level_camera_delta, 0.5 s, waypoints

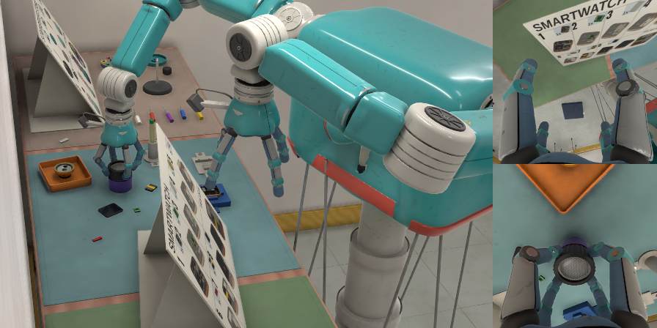R -242 940 1552, 0 100 -1, 87 0 49, 49, tips 0 -32 122, 31 0 122, 0 30 122, -31 0 122. L 38 626 1052, 0 100 0, -61 0 79, 126, tips 0 73 123, 73 0 123, 0 -73 123, -73 0 123. Base. Camera 991, 3 51 86, 100 -5 0

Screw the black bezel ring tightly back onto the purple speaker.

R503512500500537499485t500522491i468500485m500469486r532500485 L500500500 B500500500
